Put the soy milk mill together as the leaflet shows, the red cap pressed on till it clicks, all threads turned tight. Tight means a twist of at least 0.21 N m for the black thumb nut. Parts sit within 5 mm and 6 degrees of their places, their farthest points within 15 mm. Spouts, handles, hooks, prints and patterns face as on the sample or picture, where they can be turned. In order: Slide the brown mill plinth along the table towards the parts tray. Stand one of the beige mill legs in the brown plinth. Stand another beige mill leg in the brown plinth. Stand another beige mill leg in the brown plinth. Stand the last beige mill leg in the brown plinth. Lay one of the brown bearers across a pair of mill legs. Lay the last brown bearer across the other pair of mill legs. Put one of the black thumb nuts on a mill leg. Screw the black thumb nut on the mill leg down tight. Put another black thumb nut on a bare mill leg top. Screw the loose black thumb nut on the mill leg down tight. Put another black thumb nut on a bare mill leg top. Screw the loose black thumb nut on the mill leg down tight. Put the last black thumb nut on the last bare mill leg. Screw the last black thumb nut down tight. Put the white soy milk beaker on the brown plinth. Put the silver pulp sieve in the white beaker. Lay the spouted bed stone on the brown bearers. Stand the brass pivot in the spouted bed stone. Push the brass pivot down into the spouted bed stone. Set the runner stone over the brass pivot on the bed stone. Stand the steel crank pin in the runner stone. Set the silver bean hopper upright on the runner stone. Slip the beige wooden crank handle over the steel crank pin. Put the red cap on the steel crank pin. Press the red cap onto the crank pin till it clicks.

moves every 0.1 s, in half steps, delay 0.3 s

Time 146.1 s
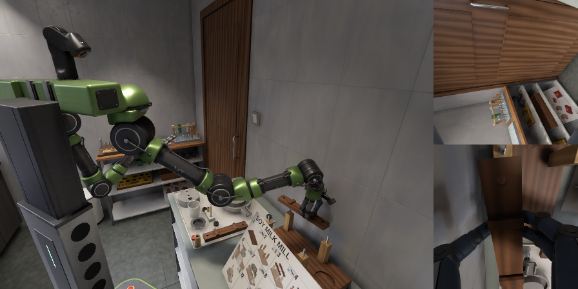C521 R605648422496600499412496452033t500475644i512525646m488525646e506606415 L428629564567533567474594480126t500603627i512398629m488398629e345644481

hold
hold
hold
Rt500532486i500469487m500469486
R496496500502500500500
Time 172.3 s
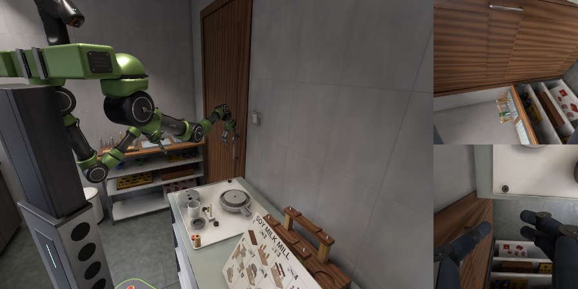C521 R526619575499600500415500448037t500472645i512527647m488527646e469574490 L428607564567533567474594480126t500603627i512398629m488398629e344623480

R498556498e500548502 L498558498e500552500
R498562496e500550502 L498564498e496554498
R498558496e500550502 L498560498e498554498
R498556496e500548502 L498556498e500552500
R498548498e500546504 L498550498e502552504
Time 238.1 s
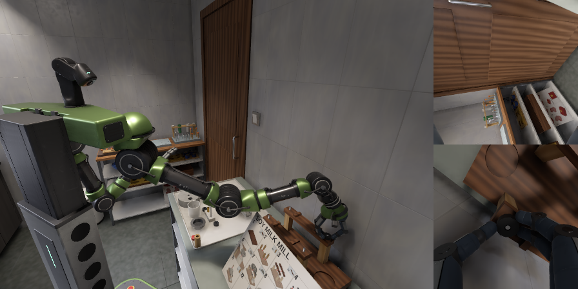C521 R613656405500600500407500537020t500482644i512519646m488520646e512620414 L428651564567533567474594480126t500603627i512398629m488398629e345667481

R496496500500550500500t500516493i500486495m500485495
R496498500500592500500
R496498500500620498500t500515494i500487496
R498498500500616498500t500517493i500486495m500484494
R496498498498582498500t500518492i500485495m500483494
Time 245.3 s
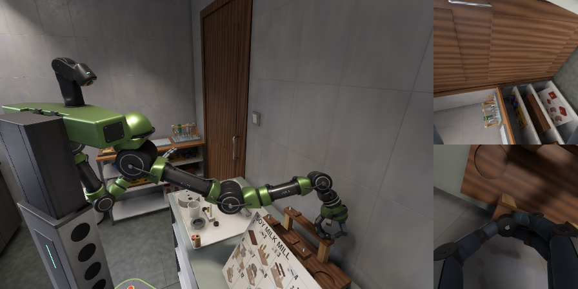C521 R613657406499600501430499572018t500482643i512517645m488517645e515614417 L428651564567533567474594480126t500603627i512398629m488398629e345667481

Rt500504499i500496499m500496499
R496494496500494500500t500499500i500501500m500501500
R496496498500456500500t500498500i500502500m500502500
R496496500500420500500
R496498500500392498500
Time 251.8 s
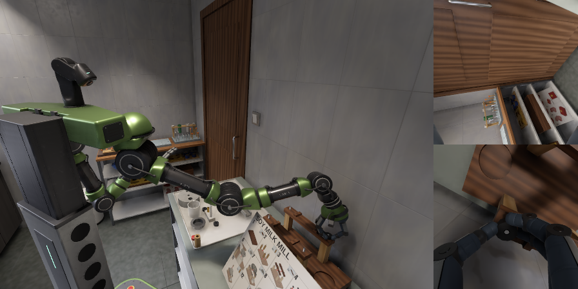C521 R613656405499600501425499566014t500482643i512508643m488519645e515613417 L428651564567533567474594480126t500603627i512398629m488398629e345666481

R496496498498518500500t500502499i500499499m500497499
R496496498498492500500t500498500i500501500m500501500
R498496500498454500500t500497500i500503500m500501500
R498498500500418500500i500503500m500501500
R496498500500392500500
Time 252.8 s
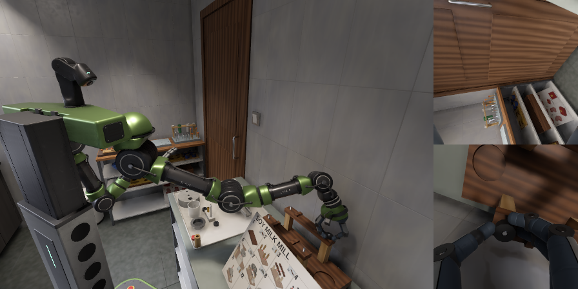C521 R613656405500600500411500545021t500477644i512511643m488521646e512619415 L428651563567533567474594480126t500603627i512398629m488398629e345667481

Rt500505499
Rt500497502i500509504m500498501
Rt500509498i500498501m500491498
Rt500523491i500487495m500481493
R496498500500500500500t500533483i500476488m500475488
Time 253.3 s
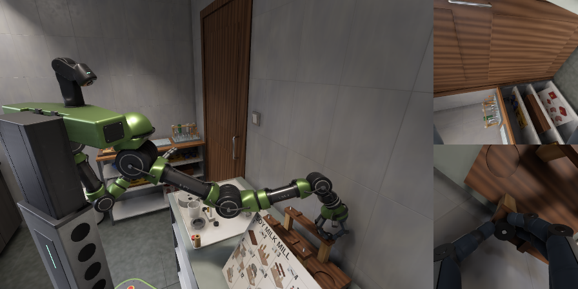C521 R613656405501600500407501537020t500478644i512510643m488520646e512620414 L428651564567533567474594480126t500603627i512398629m488398629e345667481

R496498500500506500500t500527487i500482492m500479491
R494498500500542500500t500523490i500488495m500481492
R494498500500584502500t500519493i500492498m500483494
R496500502500616500500t500517494i500495499m500485495
R498500502500624500500t500514495i500497499m500486495
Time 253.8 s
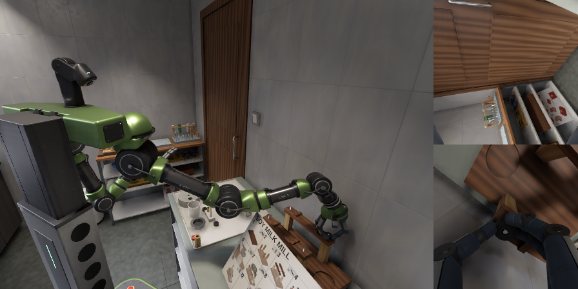C521 R613656405500600500408500538014t500481643i512507643m488517646e512619415 L428651564567533567474594480126t500603627i512398629m488398629e345667481

R498500500498594498500t500512496i500501500m500488496
R496498498498556498500t500507498i500502501m500491497
R498498500498524498500t500501500i500502501m500496499
R500498500500504500500t500496501m500499500
R500498500500468500500t500495501i500502500m500501500
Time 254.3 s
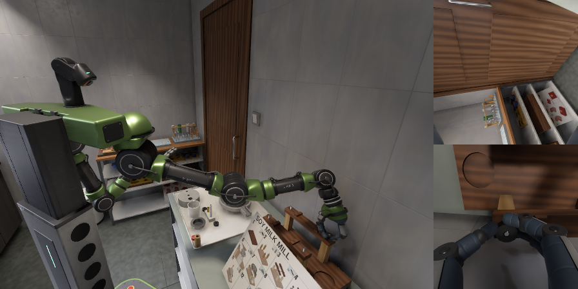C521 R612656405500600501456499590012t500483643i512505643m488520646e519605419 L427651564567533567474594480126t500603627i512398629m488398629e345667481

R500496498500430500500t500495500i500504500m500501500
R498496498500396498500t500496500i500504500m500502500
R498496498500378498500t500497500
R496496498498398498500t500498500i500502500
R498496498498438498500
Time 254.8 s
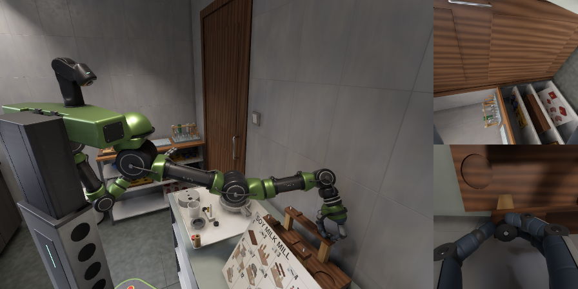C521 R613656406499600501433499574022t500477644i512510644m488522647e515613417 L428651564567533567474594480126t500603627i512398629m488398629e345667481

hold
hold
R496498498
hold
R500498500t500501500
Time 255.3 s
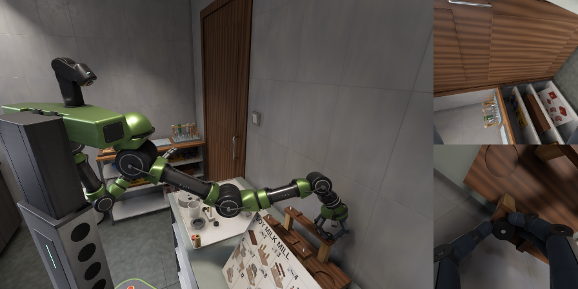C521 R613656406500600500407500537026t500474644i512511644m488523647e512619414 L428651564567533567474594480126t500603627i512398629m488398629e345667481

R506496504t500499501i500504503m500499500
R508496506t500497502i500505503m500495500
hold
Rm500495500
Rt500509498i500494498m500495498
Rt500523491i500483493m500485493
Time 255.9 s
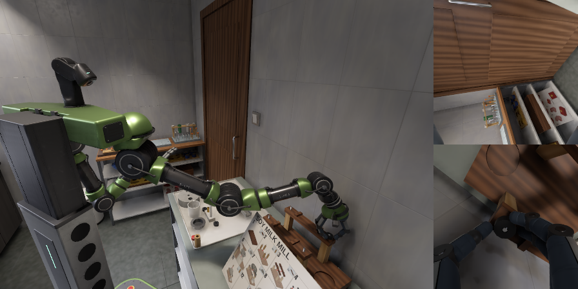C521 R614656406500600500407500537028t500472645i512515646m488521647e513618415 L428651564567533567474594480126t500603627i512398629m488398629e345667481

Rt500534483i500474487m500475488
Rt500531483i500473486m500475488
Rt500531484i500473486m500474488
Rt500530485i500473487
hold
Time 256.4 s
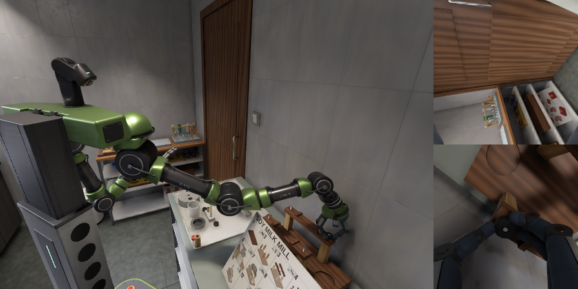C521 R614657406500600500407500537018t500479643i512513645m488517645e513618415 L428651564567533567474594480126t500603627i512398629m488398629e345667481

hold
R496496500500522498500
R492496498500544498500
R490498496500562498500
R490498498500562498500t500529485i500478488m500473487
R492496498500546498500i500481490m500472487
Ri500485491
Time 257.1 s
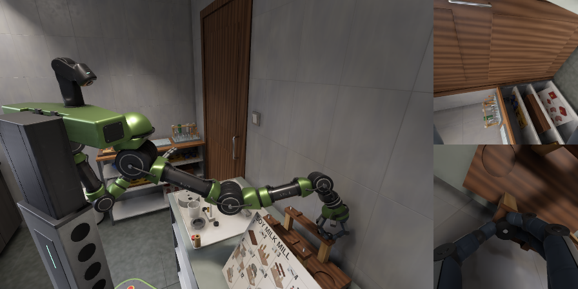C521 R613657405500600500416500554014t500481643i512507644m488517645e514617416 L428651564567533567474594480126t500603627i512398629m488398629e345667481

Ri500489494m500471486
R496496500i500492496
hold
Rt500522490i500495497m500477490
Rt500508498i500498499m500492498
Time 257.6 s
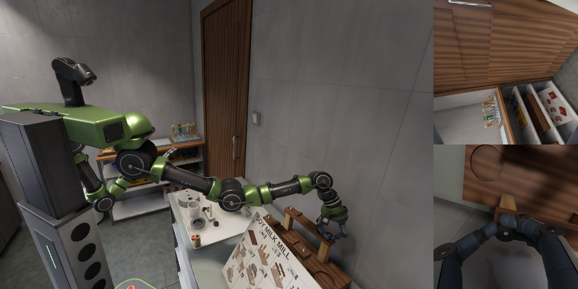C521 R613657405500600500428500570011t500481643i512501642m488518645e515615417 L428651564567533567474594480126t500603627i512398629m488398629e345667481

R496496502500494500500t500499500i500501500m500501500
R496496502500456500500t500498500i500502500m500502500
R496496502500422500500t500497500i500503500m500503500
R498496500500426498500i500504500m500503500
R498496500500456498500t500499500
Rt500500499i500502500
hold
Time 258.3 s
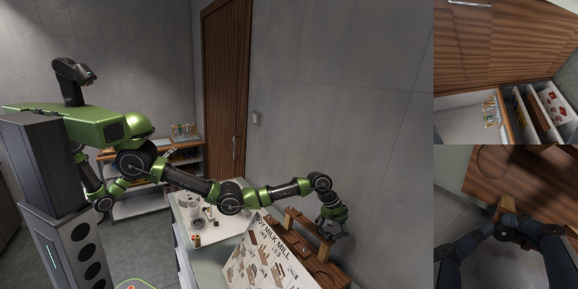C521 R613656405500600500408500540020t500476643i512505642m488521646e512619415 L428651564567533567474594480126t500603627i512398629m488398629e345667481

Ri500501500
R498496502
R502496504500500500500
R506496506t500496503i500509505m500498501
R506498506t500495503m500497501
L498500500
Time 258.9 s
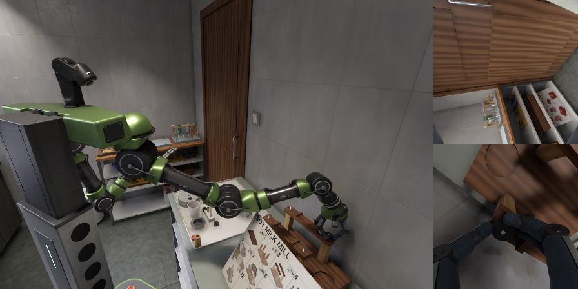C521 R613656405500600500407500537022t500475643i512506642m488522646e512619414 L428651564567533567474594480126t500603627i512398629m488398629e345667481

Rt500499501i500502501
Rt500515496i500490496m500491497
Rt500529489i500480491m500481492
Rt500536481i500472485m500474487
Rt500530484
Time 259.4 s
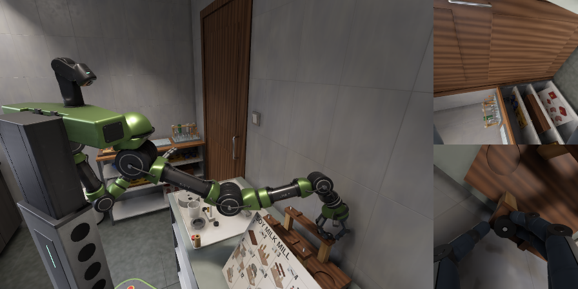C521 R614656406500600500407500536026t500473645i512513646m488518646e513618415 L428651564567533567474594480126t500603627i512398629m488398629e345666481

Rt500531484i500472486m500474488
hold
hold
R496496500500524498500
R494496498500546498500
R490498496500564498500
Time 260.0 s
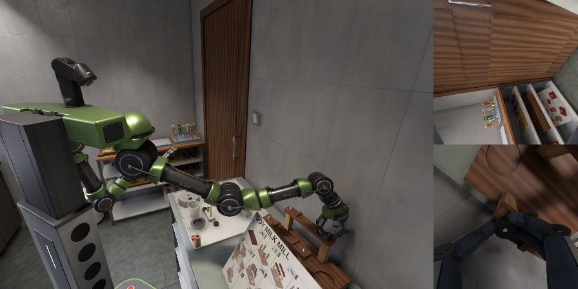C521 R614657406499600500407499537017t500479643i512511645m488516645e513618415 L428651564567533567474594480126t500603627i512398629m488398629e345667481

R490498496500564498500i500477487m500473487
R492496498500546498500t500529485i500481489m500472487
Rt500528486i500485492
R496496500498510500500i500490495
Rt500527487i500493496
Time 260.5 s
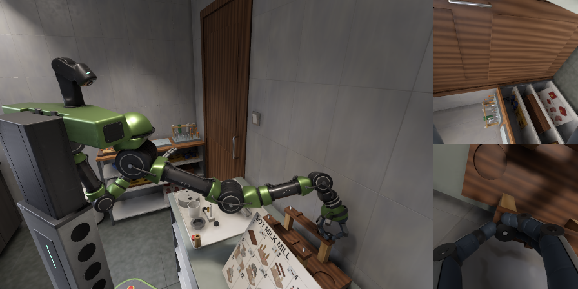C521 R613657405500600501426500567011t500480643i512500642m488517645e514615417 L428651564567533567474594480126t500603627i512398629m488398629e345666481

Rt500526488i500494497m500472487
Rt500525488i500495497m500473487
Rt500519492i500497498m500479491
R496496500500502498500t500507498i500499500m500493498
R496496500500494498500t500499500i500501500m500501500
R496496500500458500500t500498500i500502500m500502500
R498496500500422500500t500497500i500503500m500503500
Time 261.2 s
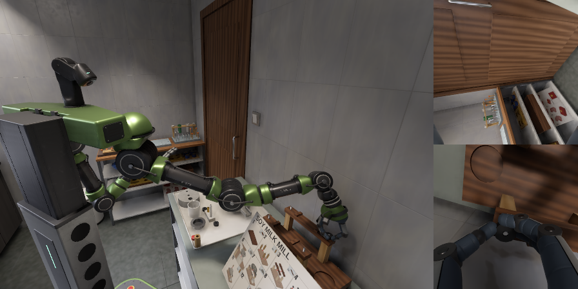C521 R613657405500600500428500569012t500480643i512500642m488518646e515615417 L428651564567533567474594480126t500603627i512398629m488398629e345667481

R498496500500426498500t500497500i500504500m500504500
Ri500504500
R498496500500486498500
Rt500500499i500502500
hold
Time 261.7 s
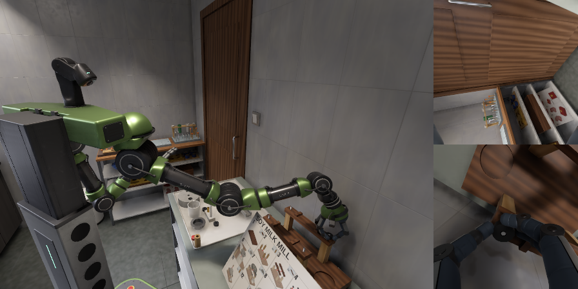C521 R613656405500600500408500539020t500475643i512503642m488521646e512620414 L428651564567533567474594480126t500603627i512398629m488398629e345667481

R498498500
R502498502
R506496506t500495502i500509504m500497500
R506496506t500495503m500496501
R504498506
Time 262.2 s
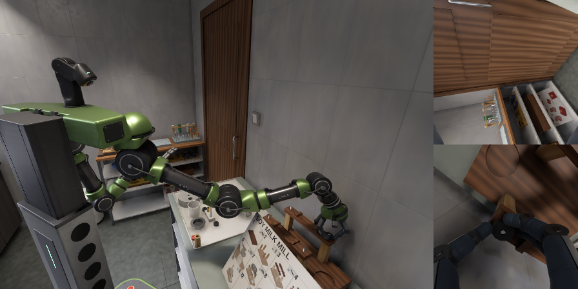C521 R613656405500600500407500536023t500474643i512506642m488523646e512620414 L428651564567533567474594480126t500603627i512398629m488398629e345667481

Rm500496500
Rt500507498i500497499m500496498
Rt500522493i500486494m500486494
Rt500533486i500476489m500476489
Rt500530485i500475487m500475488
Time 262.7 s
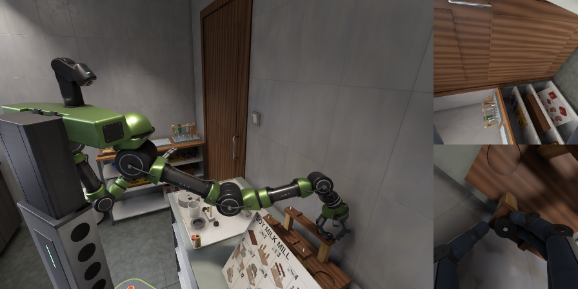C521 R614656406500600500407500536029t500470645i512514646m488519647e513618415 L428651564567533567474594480126t500603627i512398629m488398629e345666481

Rt500530485i500473487m500473488
Rt500529486
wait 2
R494496498t500522491i500480491m500480492
R488496496t500508498i500493498m500493498
R488496494t500499500i500501500m500501500
R490498496t500499500i500502500m500502500
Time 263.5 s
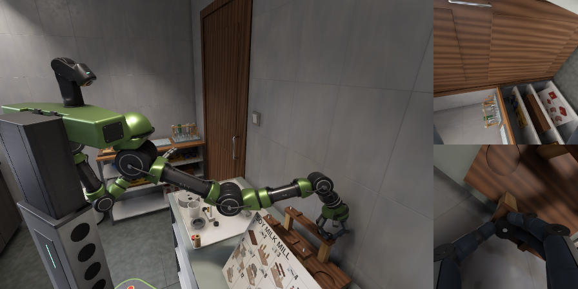C521 R614656406500600500407500537017t500478643i512510645m488516645e513618415 L428651564567533567474594480126t500603627i512398629m488398629e345666481

Rt500499500i500503500m500503500
hold
Rt500500499i500502500
hold
hold
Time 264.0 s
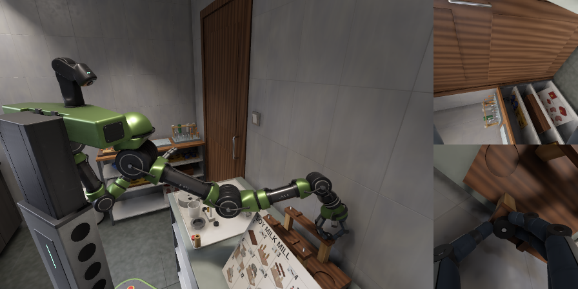C521 R613656405500600500407500537024t500475644i512513645m488519646e512620414 L428651564567533567474594480126t500603627i512398629m488398629e345667481

R500496500
R504496502t500496502i500503501m500502501
Rt500506500i500495499m500493499
Rt500514497i500489496m500488496
R498498500t500519494i500486494m500485494
Rt500519493i500485494m500485494
Ri500486494m500485494
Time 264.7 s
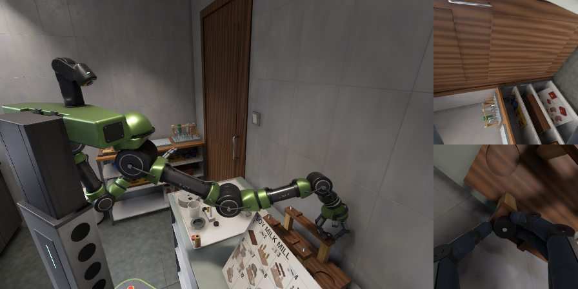C521 R614656406500600500407500537023t500475644i512513645m488518646e512619415 L428651564567533567474594480126t500603627i512398629m488398629e345667481

R498496500500506500500t500520492i500484494m500482493
R496498500500542500500i500485494
R494498498500584500500t500519493
R494498498500616500500
R496498498500622498500t500520492m500480492
R496498498498592498500t500519493i500493497m500481493
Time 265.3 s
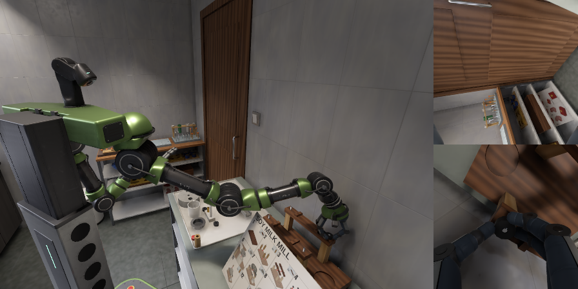C521 R613657406500600500412500548017t500479643i512509644m488516645e514617416 L428651564567533567474594480126t500603627i512398629m488398629e345667481

R496498498498554498500t500512496i500499500m500485495
Rt500501500i500504502m500493498
R500498500500502500500t500494501i500506502m500498499
R500498500500466500500t500493501i500506502m500500499
R500498500500430500500t500493501i500506501m500501499
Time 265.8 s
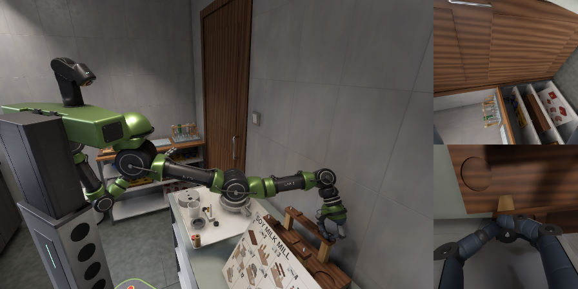C521 R612656405500600500460500592008t500484642i512499641m488520647e519603419 L427651564567533567474594480126t500603627i512398629m488398629e345666481

R498498500500396498500i500505501
R498496500500378498500i500505501
R496496500500396498500t500501500i500504501
R498496498500438498500
R498496500500474498500t500503499
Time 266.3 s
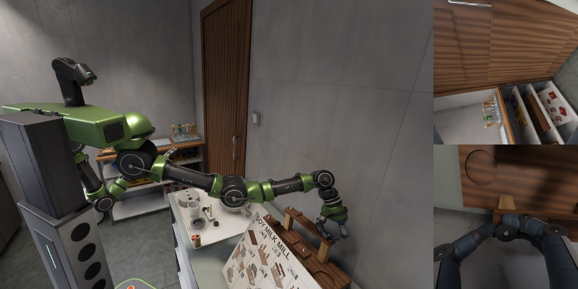C521 R613657405499600500427499568020t500476643i512505642m488522646e514616416 L428651564567533567474594480126t500603627i512398629m488398629e345667481

Ri500499500
Rt500503499i500499500
hold
R500496502500502500500t500503499
R504496506t500500501i500506503m500501501
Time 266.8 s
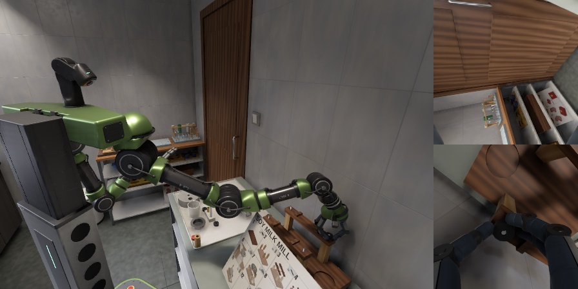C521 R613656405500600500407500536021t500477643i512508643m488522646e512620414 L428651564567533567474594480126t500603627i512398629m488398629e345667481

R506496508t500496503i500509504m500497501
Rt500495502
Rm500495500
Rt500507498i500495498m500495498
Rt500522492i500483493m500485494
